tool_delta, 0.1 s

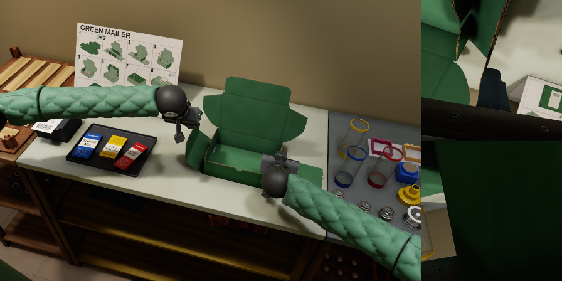R 265 834 772, 24 41 88, -96 0 27, 2. L -36 768 835, 23 85 47, -96 12 25, 0. Base. Camera 896, 3 71 71, 100 -4 0

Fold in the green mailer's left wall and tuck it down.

R509499505499501500498 L492467490488500507540 B500500501
